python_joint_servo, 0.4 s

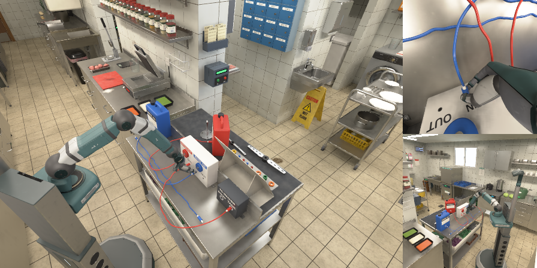R joints 42 59 92 3 -127, 502 -447 64, 19 -81 -55, 30 58 -76, 4, tips 16 32 124, 16 57 126, 6 45 62. Torso joints 812. Base. Camera -338 -803 1138, 72 26 -64, 34 -94 1
arm.servo_j([0.733, 1.024, 1.606, 0.045, -2.225])
arm.gripper.move(0.004)
arm.move_thumb(0.016, 0.032, 0.124)
arm.move_index(0.016, 0.057, 0.126)
arm.move_middle(0.006, 0.045, 0.062)
torso.move(0.812)
base.move(0.000, 0.000, 0.000)

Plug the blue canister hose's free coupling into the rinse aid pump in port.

arm.servo_j([0.732, 1.034, 1.584, 0.054, -2.225])
arm.gripper.move(0.000)
arm.move_thumb(0.017, 0.054, 0.116)
arm.move_index(0.019, 0.037, 0.117)
arm.move_middle(0.006, 0.044, 0.063)
